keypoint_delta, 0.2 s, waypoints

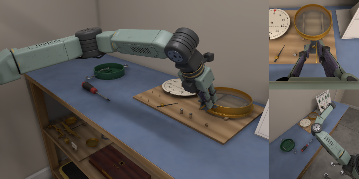R 225 347 655, 45 81 37, 64 0 -77, 23. Base. Camera 444, -1 42 91, 100 3 0

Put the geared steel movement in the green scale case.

R462499553504502491490502509 B500500500
